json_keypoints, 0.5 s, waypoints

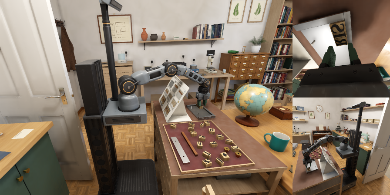R 659 152 58, 1 0 -100, 100 10 1, 37. Base. Camera 153 -907 574, 3 93 -38, 100 -5 -3
{"arm": {"points": [657.6, 152.1, 177.9, 630.1, 149.3, 57.7, 686.9, 154.8, 58.1]}, "base": [0.0, 0.0, 0.000]}

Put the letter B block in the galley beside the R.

{"arm": {"points": [581.0, -17.3, 183.7, 555.0, -3.6, 63.6, 608.4, -31.3, 63.9]}, "base": [-0.1, 0.0, 0.000]}
